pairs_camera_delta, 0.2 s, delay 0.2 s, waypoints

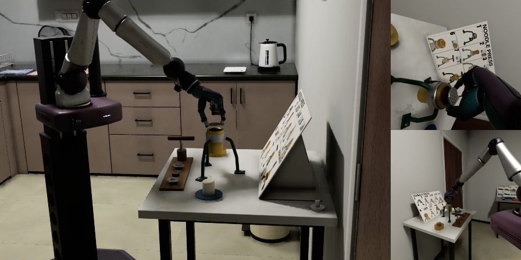R 68 -26 1698, 17 96 -22, 96 -12 25, 24, tips 15 19 124, 15 72 125, 6 44 69, -10 41 61, -22 40 55. Base. Camera 630, -3 -96 -28

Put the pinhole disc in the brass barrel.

position x=+1 y=+5 z=+2 rotation rx=-0.5 ry=-0.3 rz=-0.2 grip=-14 thumb thumb_x=+0 thumb_y=+5 thumb_z=-1 index index_x=+0 index_y=-5 index_z=-1 middle middle_x=+0 middle_y=+0 middle_z=+0 ring ring_x=+0 ring_y=-1 ring_z=+1 little little_x=+0 little_y=+0 little_z=+0 | base forward=+0 left=+0 turn_left=+0.0
